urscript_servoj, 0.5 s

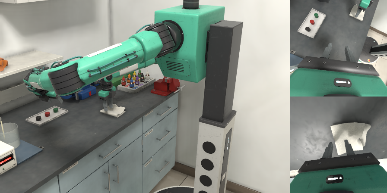R joints 53 12 -84 79 54 -84 65, 546 6 48, 0 -5 -100, 4 -100 5, 40. L joints 60 69 -79 93 117 -53 -69, 582 364 218, 17 -62 -77, -97 -26 0, 45. Torso joints 799. Base. Camera -520 1298 832, 49 -78 -39, -85 -53 1
servoj([0.9273, 0.2144, -1.4591, 1.3813, 0.9366, -1.4655, 1.1424]) # right
rq_move(163) # right
servoj([1.0533, 1.2118, -1.3702, 1.6204, 2.0443, -0.9263, -1.2060]) # left
rq_move(151) # left
set_torso([0.799])
set_base([0.000, 0.000, 0.0000])

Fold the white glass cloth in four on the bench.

servoj([0.9172, 0.2079, -1.4627, 1.3606, 0.9282, -1.4496, 1.1345]) # right
